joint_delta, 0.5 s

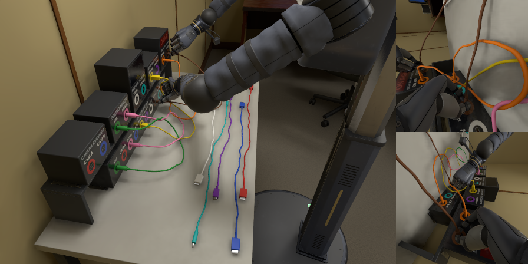R joints 93 38 -143 73 -131 -28 161, 670 -225 167, 77 11 -62, -14 99 0, 0, tips 15 37 125, 18 57 126, 7 45 63, -10 43 56, -22 42 51. L joints 50 16 -91 72 -7 -31 7, 621 -11 54, 78 21 -59, -18 98 10, 0, tips 20 -37 125, 16 -56 126, 7 -45 63, -10 -43 56, -22 -41 51. Torso joints 799. Base. Camera 90 866 673, 30 -73 -61, -92 -38 0

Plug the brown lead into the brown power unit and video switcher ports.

R496491499484500495507500t503522492i501478491m500500501r500500500l500500500 L457512561481419563553501t496480492i504520491m500500500r500500501l500500501 B500500500
